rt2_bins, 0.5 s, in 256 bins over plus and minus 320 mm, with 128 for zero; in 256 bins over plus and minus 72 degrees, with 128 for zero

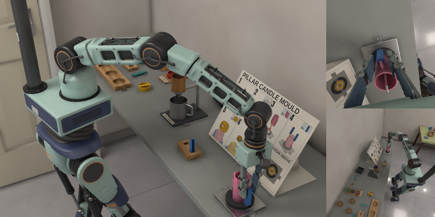R 251 -629 88, -2 1 -100, -98 22 2, 33. Base. Camera -647 -1302 1078, 54 66 -53, 77 -64 -2

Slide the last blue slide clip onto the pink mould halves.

0 128 128 140 127 128 128 195 128 128 128
